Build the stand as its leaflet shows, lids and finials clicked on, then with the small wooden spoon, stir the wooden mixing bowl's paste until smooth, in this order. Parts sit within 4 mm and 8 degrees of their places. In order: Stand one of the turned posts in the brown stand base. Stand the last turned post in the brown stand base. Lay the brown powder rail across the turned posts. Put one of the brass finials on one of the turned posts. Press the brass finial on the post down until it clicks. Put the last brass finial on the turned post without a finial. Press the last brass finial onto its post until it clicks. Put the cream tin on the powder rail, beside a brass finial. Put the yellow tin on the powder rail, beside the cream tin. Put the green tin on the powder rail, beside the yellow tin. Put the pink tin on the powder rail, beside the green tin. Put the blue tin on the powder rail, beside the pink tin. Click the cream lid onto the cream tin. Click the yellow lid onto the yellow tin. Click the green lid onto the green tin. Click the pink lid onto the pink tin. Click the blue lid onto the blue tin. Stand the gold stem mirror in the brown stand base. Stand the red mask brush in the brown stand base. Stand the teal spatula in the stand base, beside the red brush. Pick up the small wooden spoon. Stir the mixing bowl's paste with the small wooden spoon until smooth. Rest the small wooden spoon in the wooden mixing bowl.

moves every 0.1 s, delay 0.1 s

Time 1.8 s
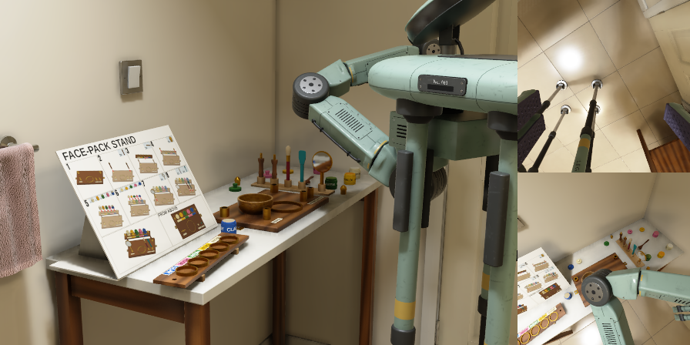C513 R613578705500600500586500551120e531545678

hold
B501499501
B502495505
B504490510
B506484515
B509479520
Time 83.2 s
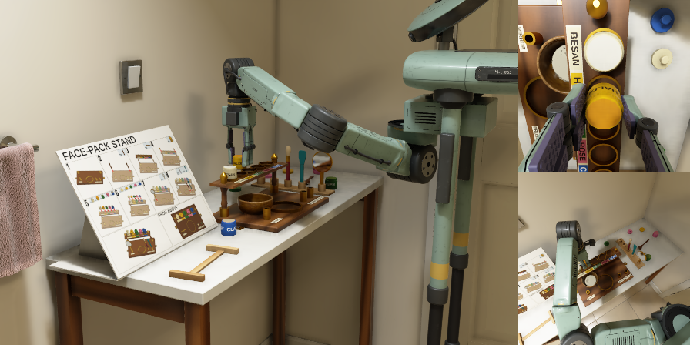C513 R484591703500600500412500548038e535559634

R500506500
R500513500
R500516499
R500513500500500500515
R500507500
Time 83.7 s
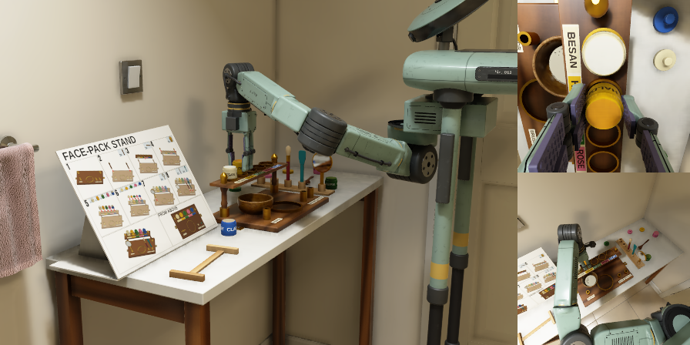C513 R484596703500600500412500548038e535562633

hold
hold
R500498500
R500491500
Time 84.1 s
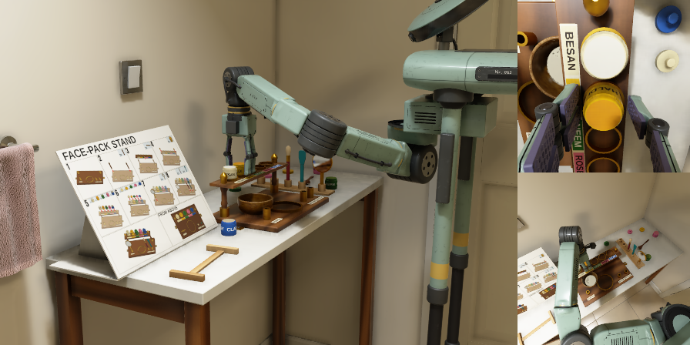C513 R484597703500600500412500548053e535562633

R501482501
R503470503
R508464507500500500505
R520475519
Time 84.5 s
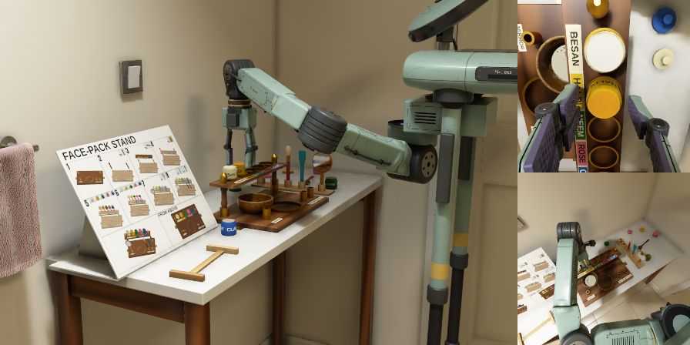C513 R485588704500600500412500548053e535557636

R533491532
R539502539
R540503540
R541503540
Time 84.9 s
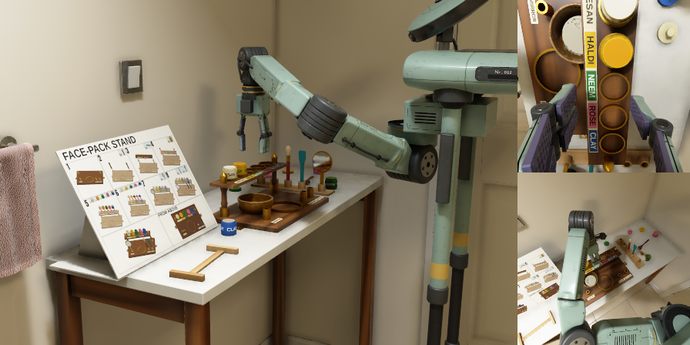C513 R498584716500600500412500548058e534553640

R540504540
R540504540
R541503541
R541503540e489493529
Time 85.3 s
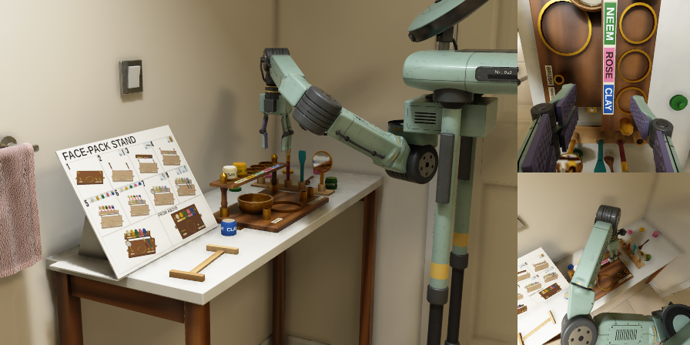C513 R515586732500600500412500548058e532548649

R541503540e485499533
R540503540e485499536
R540503540e483503541
R541503540e486501544
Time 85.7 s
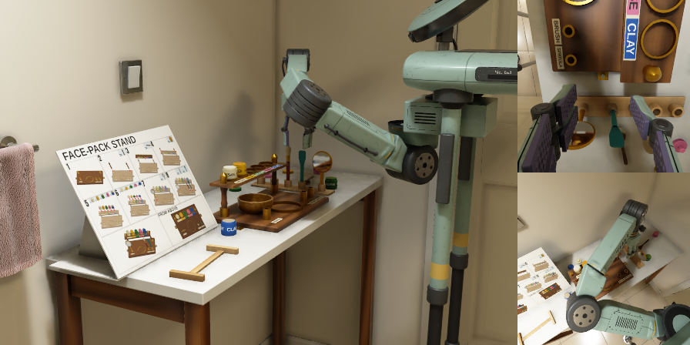C513 R531587749500600500412500548058e526547664

R541504540e487504548
R540506540e490504550
R538510538e493504549
R533521533e491514544
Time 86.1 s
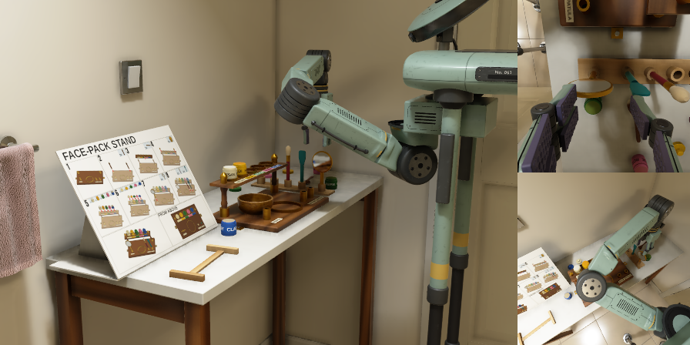C513 R548589765500600499412500548058e522548684

R528534527e490521537
R517545517
R508547508
R502537501
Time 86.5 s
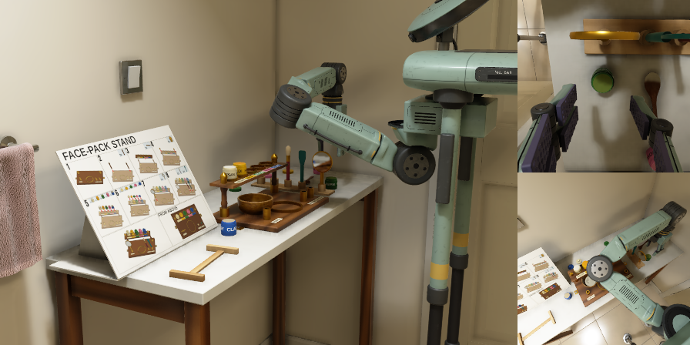C513 R558603775500600499412500548058e518556695

R500526500
R499513500
hold
hold
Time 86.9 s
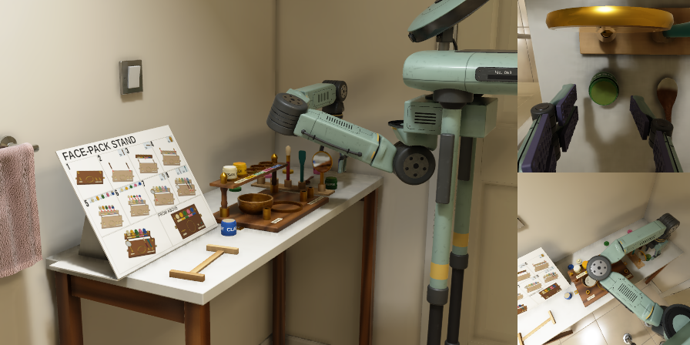C513 R558613775500600500412500548058e517559695

hold
R500507499
R499514499
R499519499
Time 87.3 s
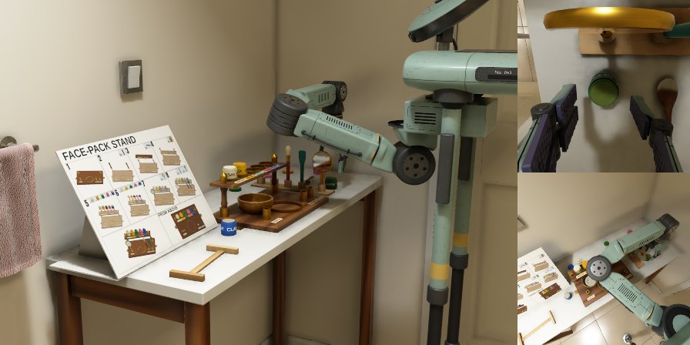C513 R558614775500600500412500548058e517560694

R500520500
R500518500
R500515500
R500509499
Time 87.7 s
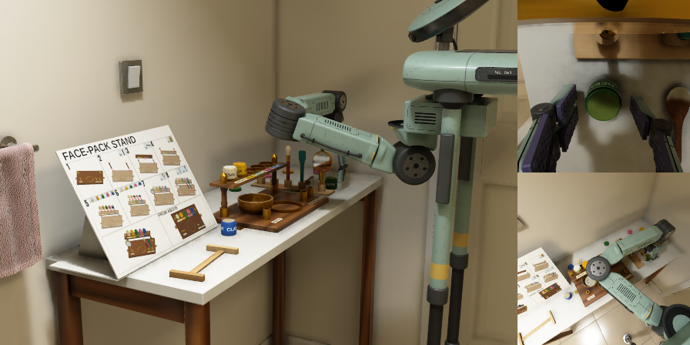C513 R558622775500600500412500548058e516563694

hold
R500500500
R500500500500500500472
hold
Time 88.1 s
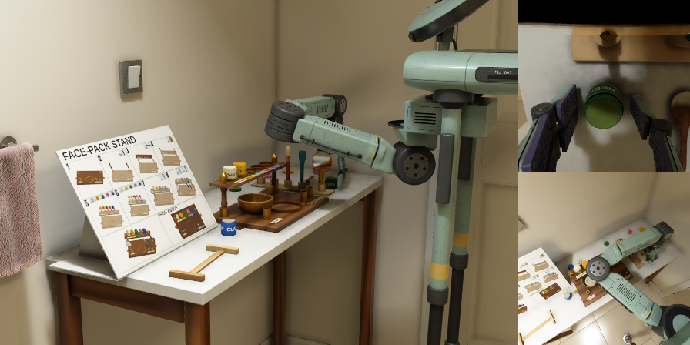C513 R558623774500600500412500548058e515564694

hold
hold
hold
hold
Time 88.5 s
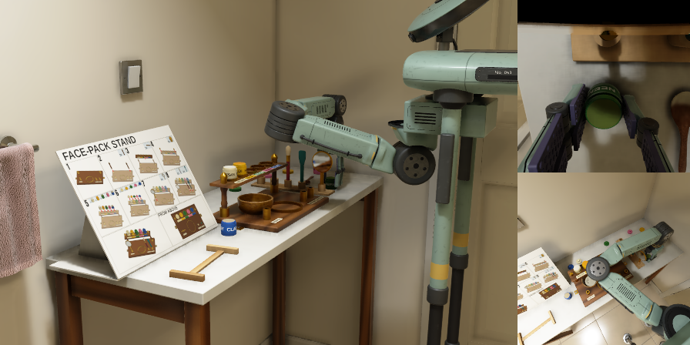C513 R558623774500600500412500548039e515564694

hold
hold
R500498500
R500491500
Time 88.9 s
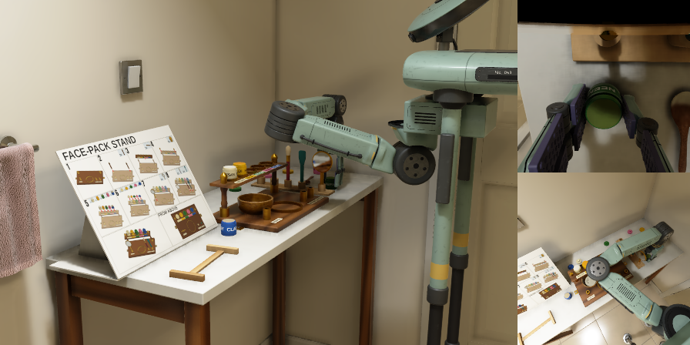C513 R558623774500600500412500548038e515564694

R500480501
R500465500
R500454500
R500446500
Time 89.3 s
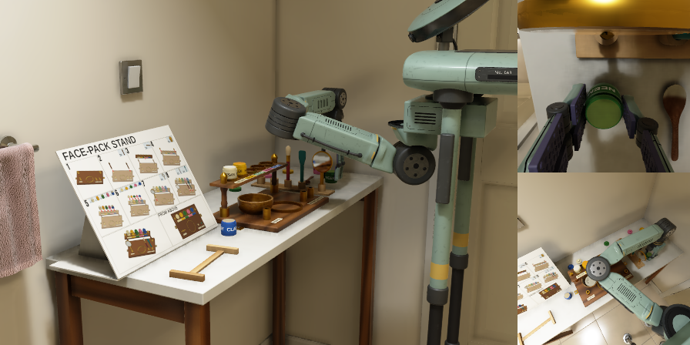C513 R558613774500600500412500548038e517558694

R498446499
R492447493
R483451485
R472465475
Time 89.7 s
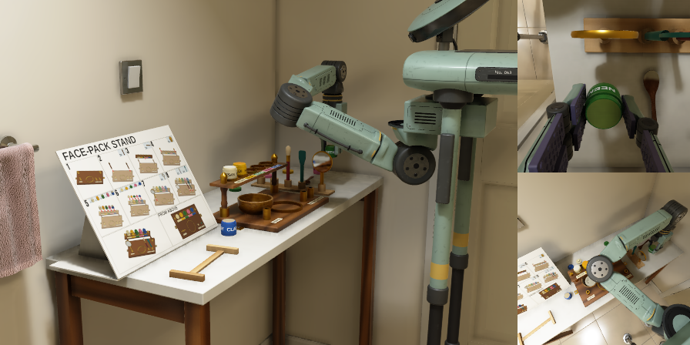C513 R556591773500600500412500548038e521550690

R464482468
R459496463
R458502462
R457505462e502512457
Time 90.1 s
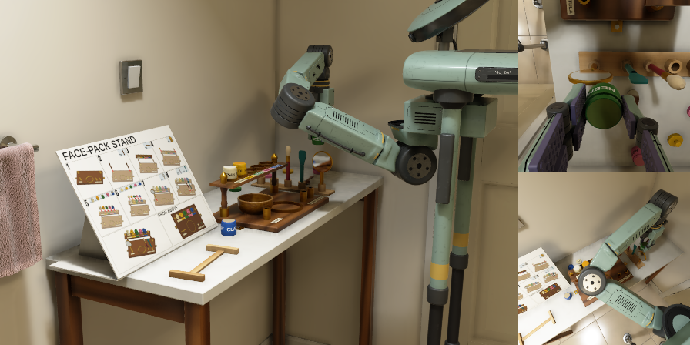C513 R541584760500600501412500548038e520554675

R456506462e508505455
R458506462e510504459
R458506462e514500460
R458505462e514502464
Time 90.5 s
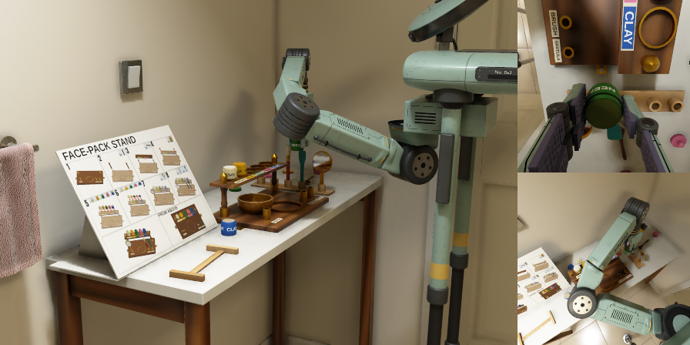C513 R524587744500600501412500548038e523557657

R457505462e513504468
R457505462e515500471
R457505462e514498475
R459505463
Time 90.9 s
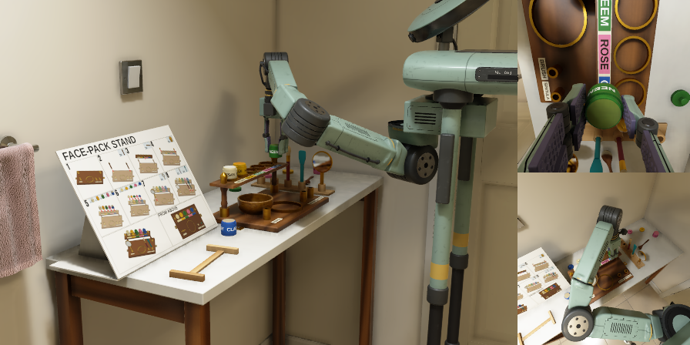C513 R506589729501600500412500548038e529557645

R463505466
R471504474e508500489
R480502483e510490493
R490501491e508489496
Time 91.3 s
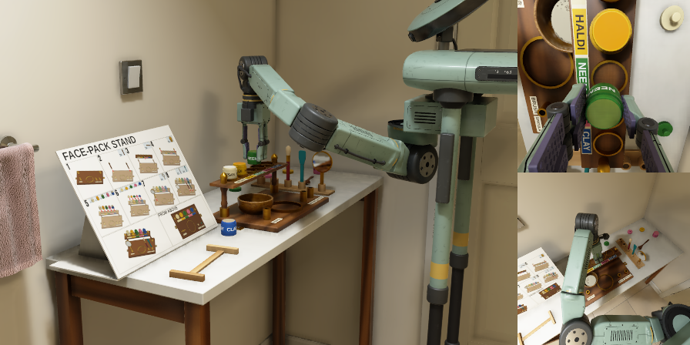C513 R492591716501600500412500548038e532557640

hold
R500500500
hold
hold
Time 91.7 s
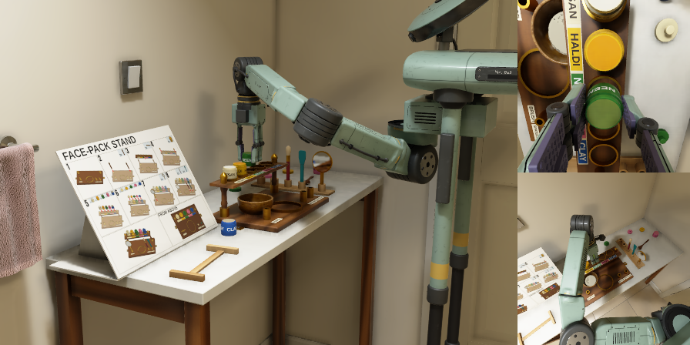C513 R491591715500600500412500548038e533556639

hold
R500506500
R500512500
R499515500
R500512500500500500515
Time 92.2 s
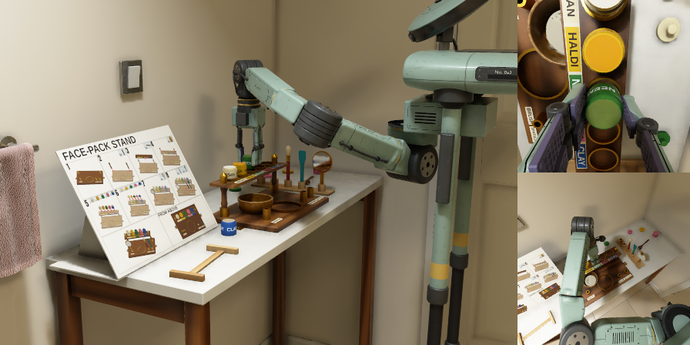C513 R491595715500600500412500548038e533558639

R500507500
hold
hold
R500498500
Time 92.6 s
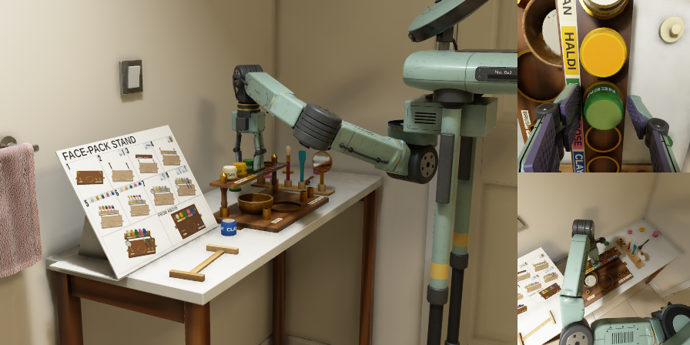C513 R491596715500600500412500548053e533559638

R500490500
R502481501
R510473509
R520469517
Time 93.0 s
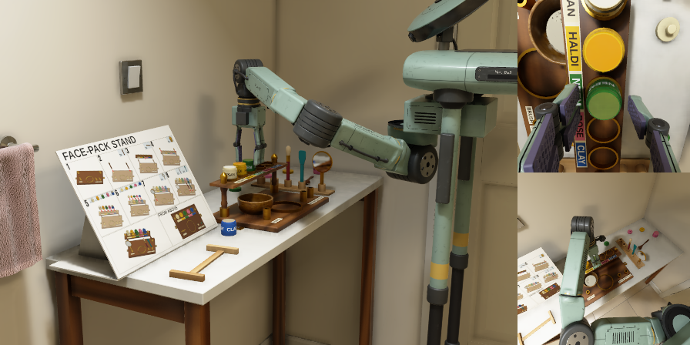C513 R492590716500600500412500548053e533556640

R528466525
R534466531
R536471535
R536477539500501499505
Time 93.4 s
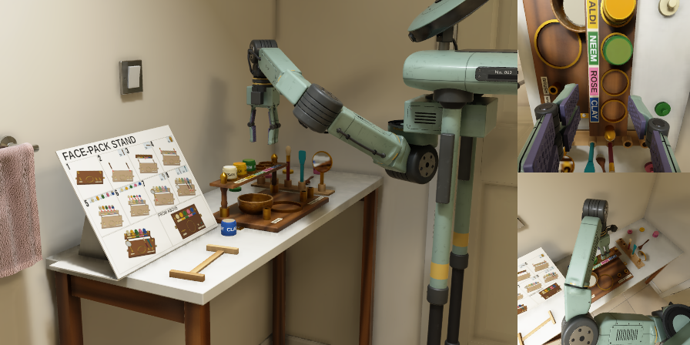C513 R505576728499600500412500548053e533546648

R532487538500506499500
R526496535500511500500
R521504531500516500500
R519507531500520499500
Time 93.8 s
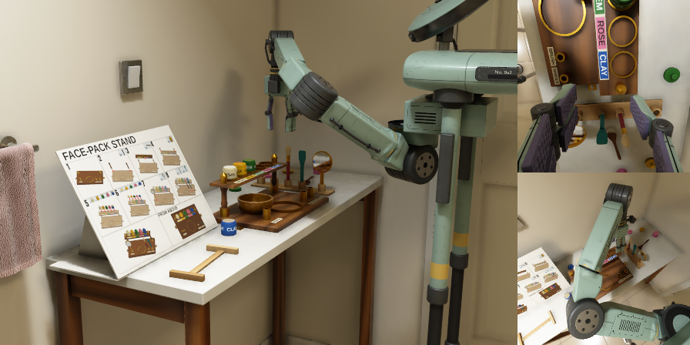C513 R516573742499600499419500559058e530543658

R519512533501521499500e488504526
R519515535501520500500
R520517538501521500500
R520517539500521500500
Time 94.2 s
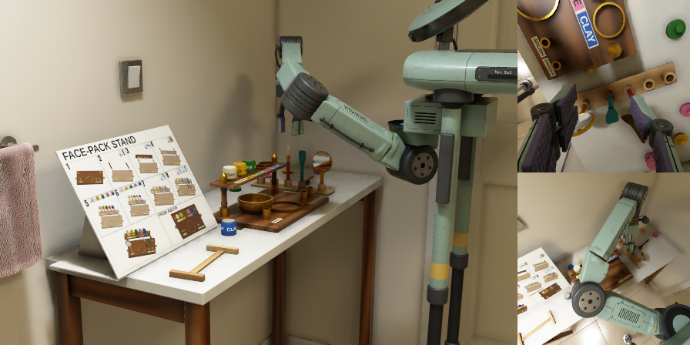C513 R524579756500600500440500580058e525545670

R519517538500520500500
R520516537501520500500
R520516538501520500500
R520517538501520500500
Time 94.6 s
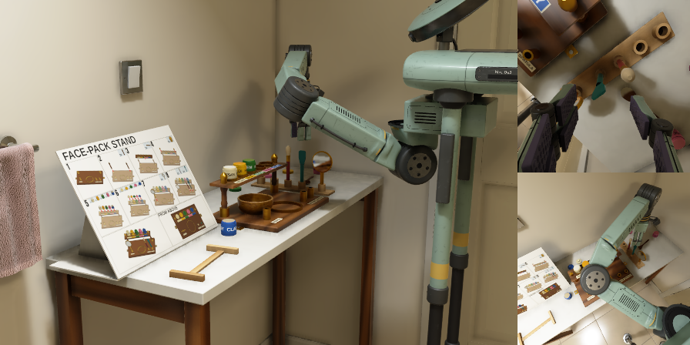C513 R532586772500600500466500594058e522548686

R520516537500520500500
R519516536500520500500
R518515535501521500500
R515514532501521500500
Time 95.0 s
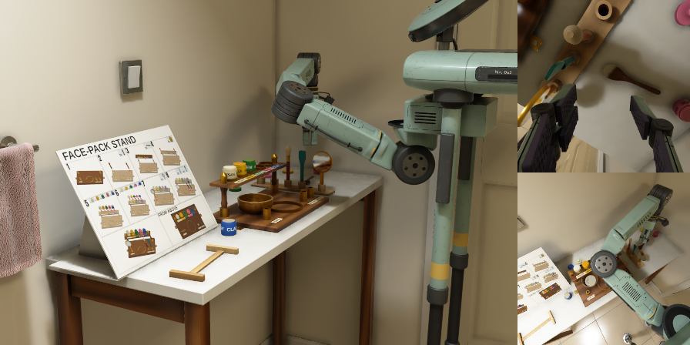C513 R540592787500600499494501600058e521552702

R513512529501521499500
R511513528501519500500
R512515533501514500500
R514518541500508500500
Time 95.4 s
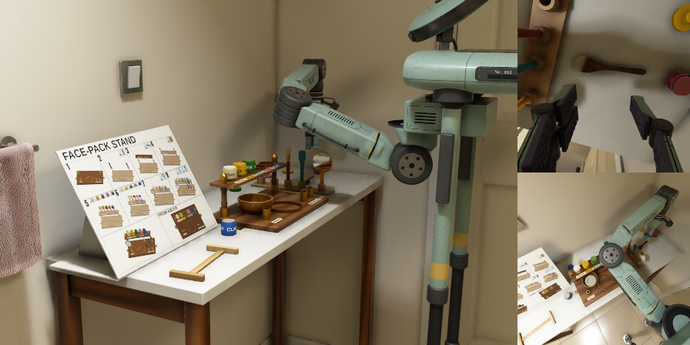C513 R545598799500600500520500598058e522557714

R515521548500504500500
R513523550
R511523550
R509521549
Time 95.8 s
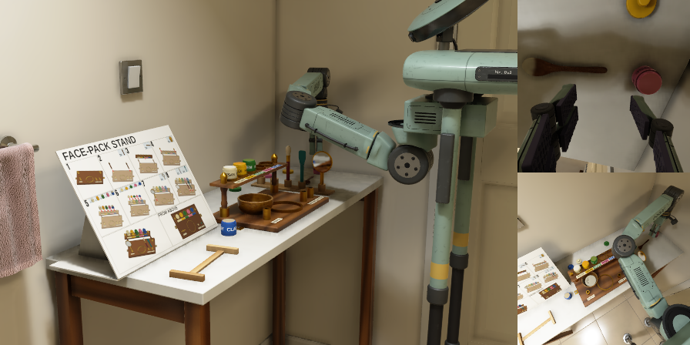C513 R551607819501600499524501597058e529562733

R506517539
R503511526
R501505513
hold
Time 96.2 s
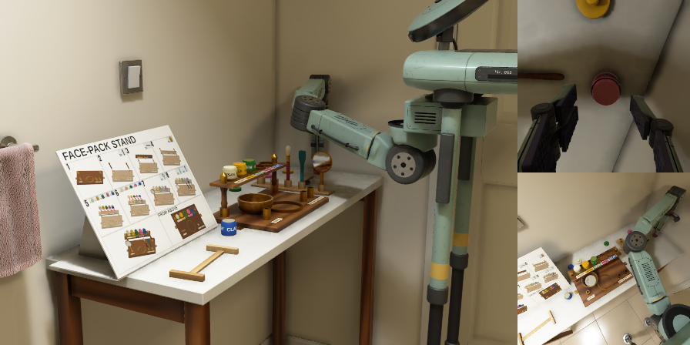C513 R553612831501600499524501597058e536565744

hold
hold
hold
R500507499
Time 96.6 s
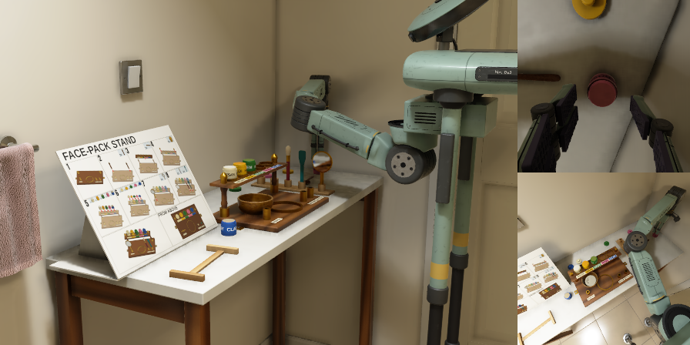C513 R553612831500600500523500597058e535565744

R500515498
R500521498
R500520499
R500518500
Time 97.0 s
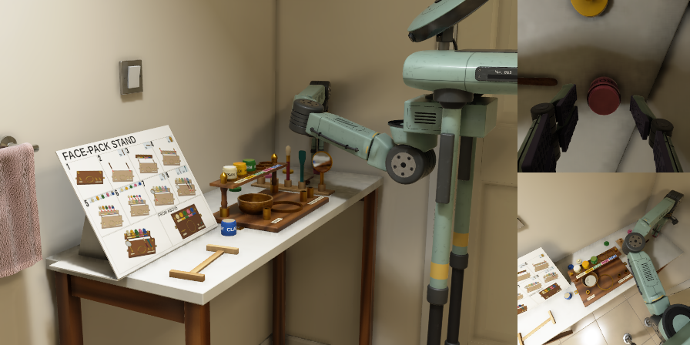C513 R553619831500600500523500597058e533568743

R500516500
R500509500
hold
hold
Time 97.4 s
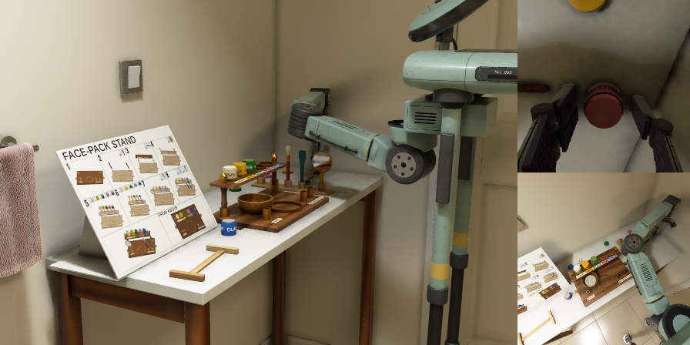C513 R553623831500600500523500597058e533570743

R500500500500500500472
hold
hold
hold
hold
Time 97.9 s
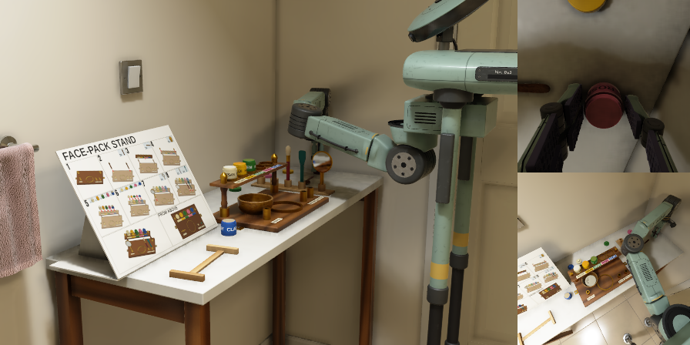C513 R553623831500600500523500597039e533570743

hold
hold
hold
hold
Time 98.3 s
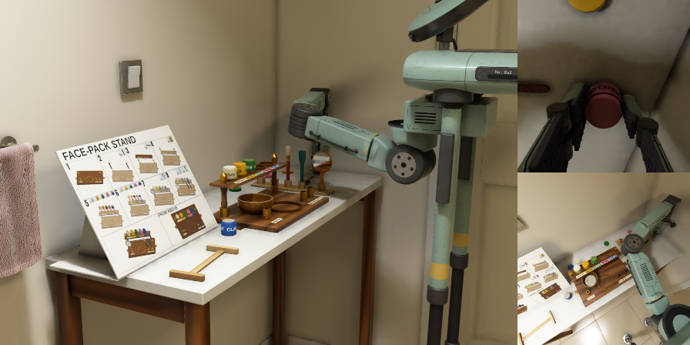C513 R553623831500600500523500597038e533570743

R500500500500500500490
R498496499
R495489496
R485482488
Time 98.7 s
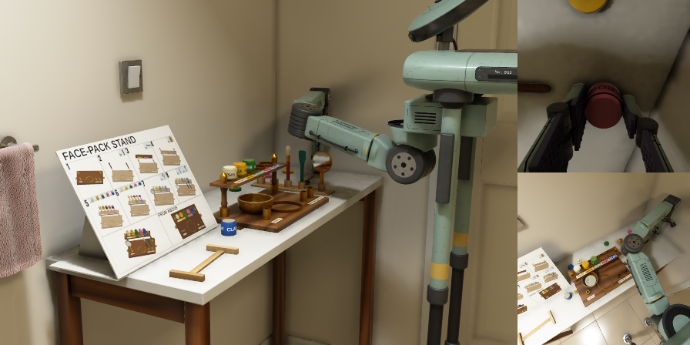C513 R552622830500600500523500597038e533569742

R473479478
R464479470
R460478465
R462480465500497500500
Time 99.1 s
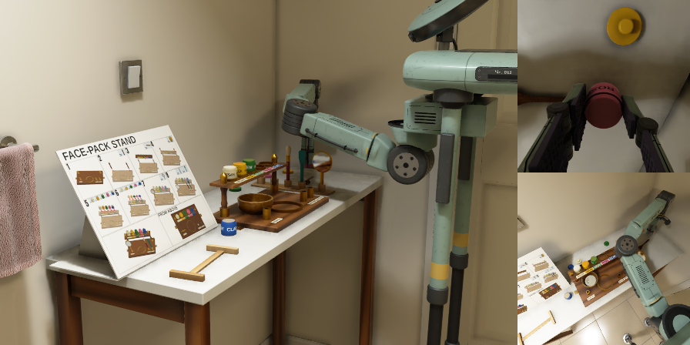C513 R539613819500600500523500597038e526565730

R469483468500493500500
R475487472499488500500
R479489475499484500500
R479489474499480500500
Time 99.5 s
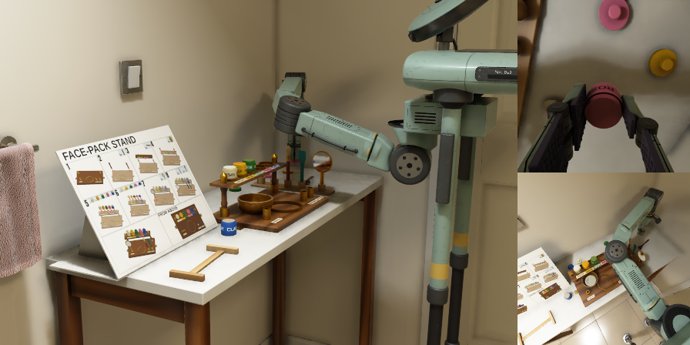C513 R527607807500600500508500600038e521562718

R479488472500480500500
R478488470500480500500
R478488469500480500500
R478488469499480500500
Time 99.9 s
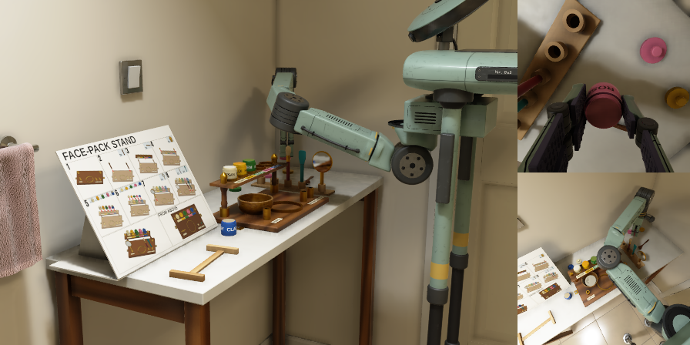C513 R519602795500600501480499598038e519559706

R477487468499479500500
R477487469500480500500
R478488470500480499500
R477488469500480499500e503489473
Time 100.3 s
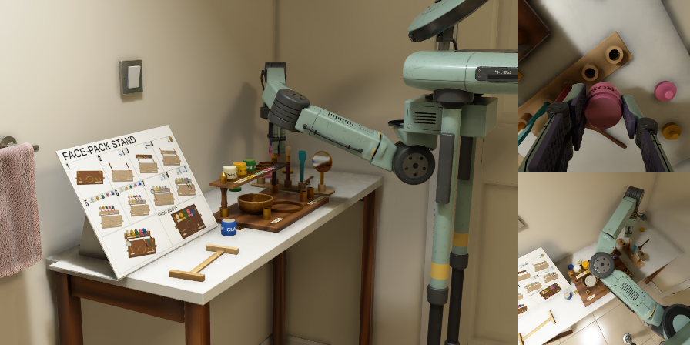C513 R509597782500600501452499588038e518555694

R477488470499480500500
R478488469499480500500
R478488469499480500500
R480489470500480500500
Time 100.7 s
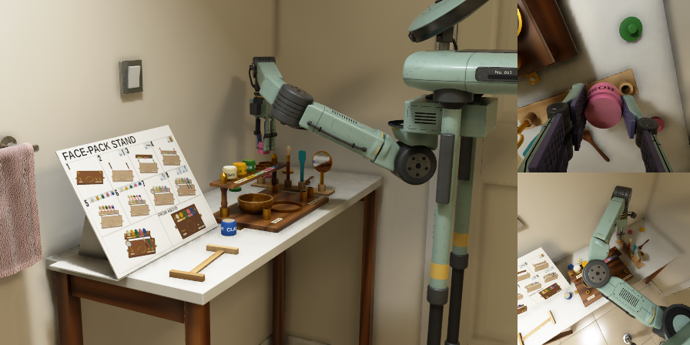C513 R500592770500600500429500571038e520551684

R484490473500480500500
R487492470500482500500
R489493464499486500500
R493495456499491500500
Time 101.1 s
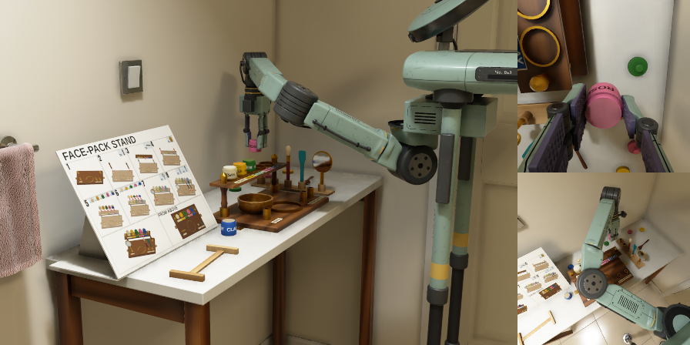C513 R494589757500600500414500551038e523549673

R499497449
R505500444500499500500
R509502446
R509505454
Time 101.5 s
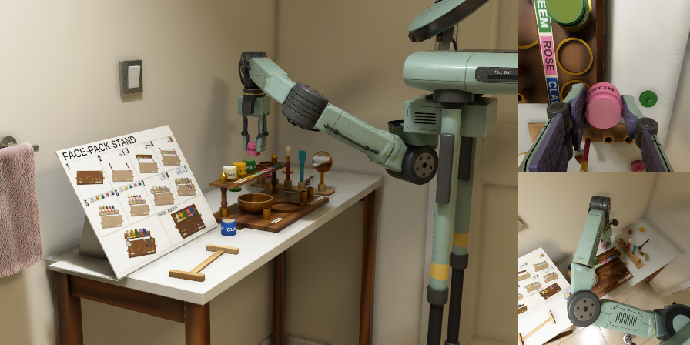C513 R495588735499600501412499547038e529549653

R507507470
R504507485
R502504495
R500501499
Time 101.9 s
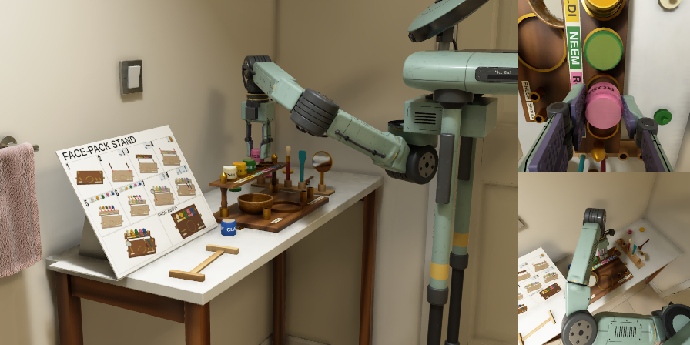C513 R497591727500600500412500548038e532551646

hold
hold
R500506500
R500512500
R500515499
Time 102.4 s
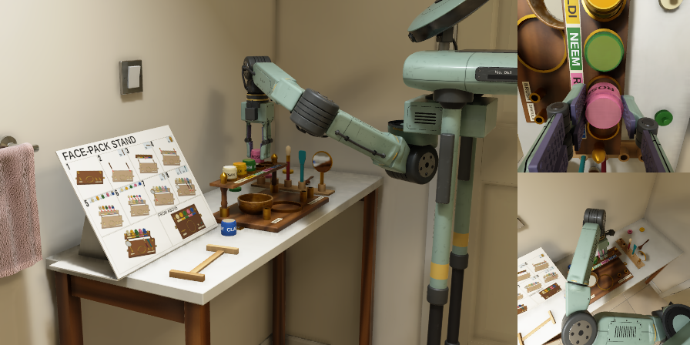C513 R497592727500600500412500548038e531552645

R500513499500500500515
R500508500
hold
hold
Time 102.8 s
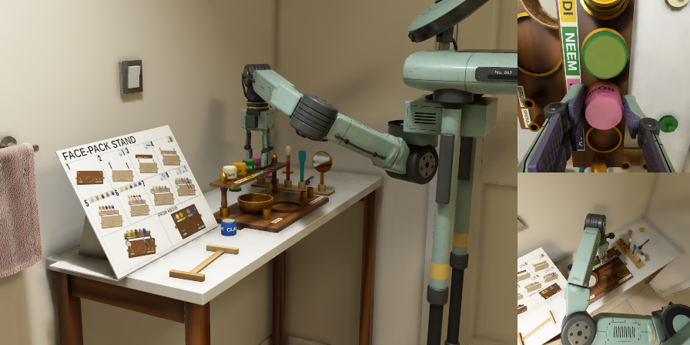C513 R497597727500600500412500548048e531554645

hold
hold
R500498500
R500491500
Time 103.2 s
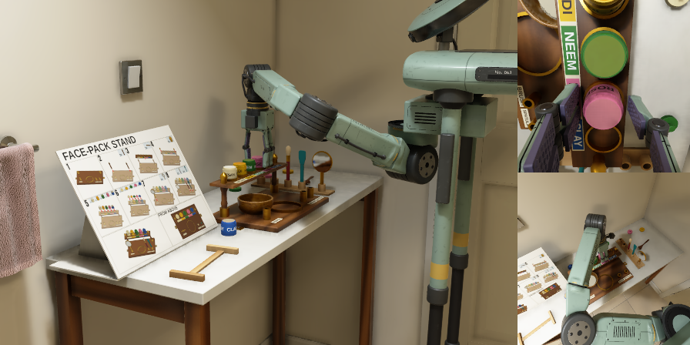C513 R497596727500600500412500548053e531554645

R500482499
R499471497
R498467492500500500505
R494476476
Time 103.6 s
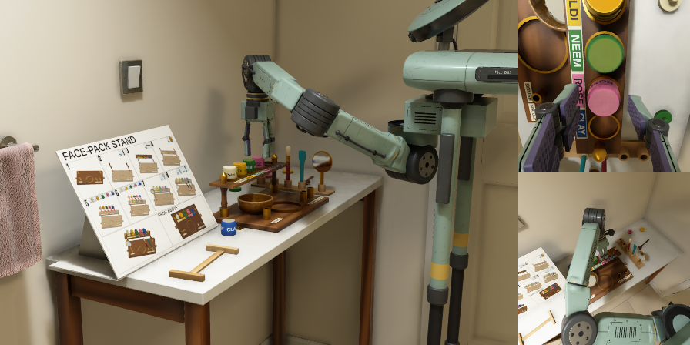C513 R497586725500600500412500548053e532550646

R489491458
R486501447
R486504447e518509470
R487504447
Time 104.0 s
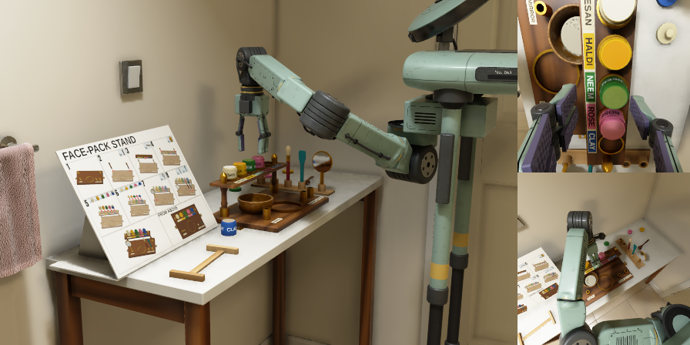C513 R492584706500600501412500548058e539553635

R486505447
R486505448
R486505448
R487504448e517506482
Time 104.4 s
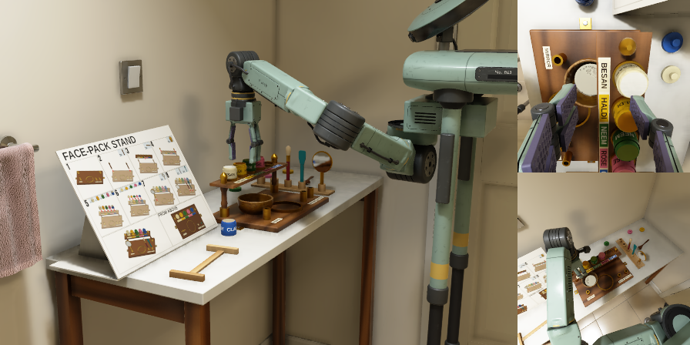C513 R486586685500600501412500548058e546557625

R487504448e522495485
R487507448e521494487
R487512449
R489524458
